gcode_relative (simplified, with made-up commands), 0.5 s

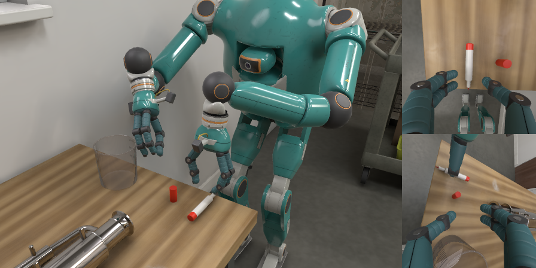R 625 -60 129, 39 48 -79, 85 16 51, 44, tips 0 -33 145, 12 28 147, -12 28 147. L 598 80 68, 16 -1 -99, -2 -100 0, 44, tips 0 33 146, 12 -28 147, -12 -28 147. Camera 1222 443 570, -76 -46 -46, -53 85 1

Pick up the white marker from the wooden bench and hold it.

T1 G91 G1 X-1.9 Y9.5 Z-7.7 A-4.4 B2.0 C0.8 S44.3
T1 M100 (thumb) 0.0 1.2 -1.0
T1 M100 (index) 0.0 0.4 -0.4
T1 M100 (middle) 0.0 0.4 -0.4
T2 G91 G1 X1.6 Y-2.7 Z-1.5 A-0.1 B0.6 C0.5 S44.1
